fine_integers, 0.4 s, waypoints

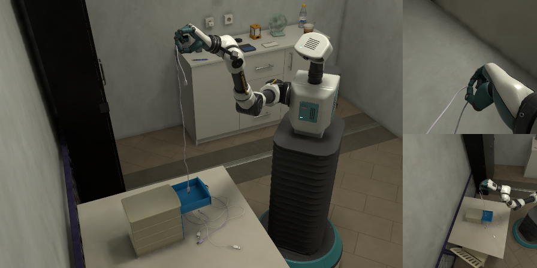R 622 -382 901, 77 -60 -21, 17 -13 98, 0, tips 18 41 106, 19 54 108, 7 44 67, -10 42 60, -21 40 54. Camera 1717 259 1415, -73 -37 -57, -42 90 -5
62211,-38218,90083,16464,8077,6433,0,1760,4091,10585,1900,5397,10753,685,4411,6729,-1041,4185,5995,-2127,4028,5448

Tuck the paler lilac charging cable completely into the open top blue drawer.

62933,-37037,84343,17230,8148,5988,0,1778,4231,10488,1933,5218,10651,683,4423,6692,-1052,4193,5989,-2080,4023,5457
